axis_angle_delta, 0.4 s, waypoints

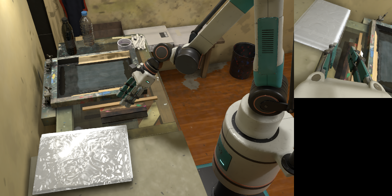R 527 -209 140, 66 10 -75, 9 -99 -5, 43. Camera 616 610 960, -15 -69 -71, -98 22 0

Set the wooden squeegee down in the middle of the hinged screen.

position: 1.5 -7.7 -6.9; rotation: -0.48 -0.23 -0.85 6.2; gripper: 3.7
